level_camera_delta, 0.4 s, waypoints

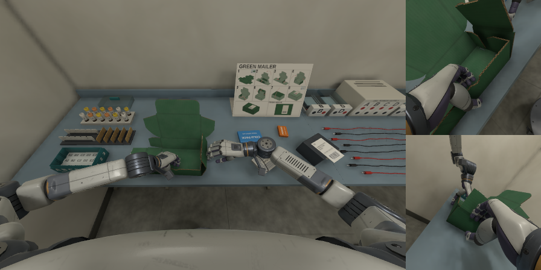R 49 570 310, -62 78 4, -78 -63 3, 36, tips 15 21 124, 21 72 125, 4 72 125, -13 73 122, -27 75 109. L -138 619 279, 7 99 -9, -42 -5 -91, 45, tips 15 -17 124, 20 -79 125, 4 -75 123, -12 -75 121, -27 -77 109. Base. Head 0 52. Camera 636, 0 79 62, 100 0 0

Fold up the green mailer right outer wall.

R452481504500500508512t500496500i499507500m500508500r500505500l500505500 L498513497496500501503t500499500i500497501m500497502r500500500l500500500 B500500500 E499500
